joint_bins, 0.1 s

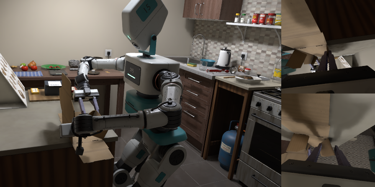R joints 81 46 -95 120 109 -30 144, 369 47 890, -2 85 -53, -100 -2 0, 56. L joints 75 61 -82 78 143 -73 93, 502 221 890, 0 -85 -53, 100 0 -1, 6. Torso joints 279. Base. Camera 697 1237 1385, -43 -86 -28, -90 42 9

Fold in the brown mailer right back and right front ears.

146 130 125 132 123 114 146 111 128 128 128 128 128 128 128 0 128 128 128 128
